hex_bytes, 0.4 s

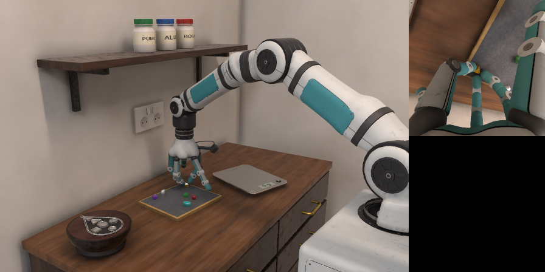R -66 507 1217, 0 100 0, -92 0 -40, 15, tips 0 -15 146, 109 -35 132, 9 12 145, -9 12 145, -109 -35 132. Base. Camera 540, 0 28 96, 100 1 0

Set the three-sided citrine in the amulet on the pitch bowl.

80B806858800800800E248008008008008008008008008008008008007FF7FF7FF800800800
